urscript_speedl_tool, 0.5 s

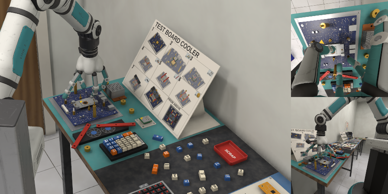R -168 1008 1553, 0 100 0, 87 0 -50, 48, tips 0 -31 145, 112 -36 130, 19 26 145, -19 26 145, -112 -36 130. Base. Camera 1085, 2 56 83, 100 -4 0

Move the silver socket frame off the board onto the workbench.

speedl(in_tool([-0.062, -0.015, 0.034, -0.02, 0.00, 0.83]), a=5)
rq_move(167)
set_thumb([0.000, -0.014, 0.004])
set_index([0.004, -0.001, -0.004])
set_middle([0.007, 0.009, 0.002])
set_ring([-0.007, 0.009, 0.002])
set_little([-0.004, -0.001, -0.004])
set_base([0.000, 0.000, 0.000])
